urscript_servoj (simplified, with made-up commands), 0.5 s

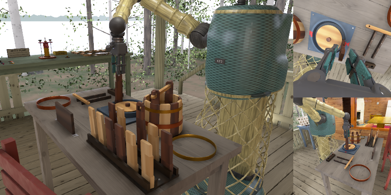R joints 149 54 23 121 -69 -65 45, 611 -360 1003, 1 -1 -100, -4 -100 1, 34. Torso joints 623. Base. Camera 1326 687 1271, -63 -71 -32, -75 66 1
servoj([2.6033, 0.9373, 0.4077, 2.1070, -1.2006, -1.1260, 0.7899])
rq_move(177)
set_torso([0.623])
set_base([0.000, 0.000, 0.0000])

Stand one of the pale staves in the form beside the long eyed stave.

servoj([2.6373, 0.8876, 0.4498, 2.0701, -1.1069, -1.1705, 0.8480])
set_base([0.000, 0.000, 0.0004])
